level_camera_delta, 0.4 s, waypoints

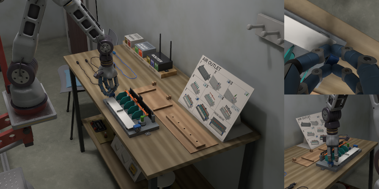R -178 911 1515, 0 100 0, -83 0 56, 0, tips 19 -7 147, 18 5 147, -18 6 147, -18 -6 147. Base. Camera 980, -1 52 85, 100 1 0

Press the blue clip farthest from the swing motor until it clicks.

R499512498t500505498i500494497m500495498r500505498 B500500500
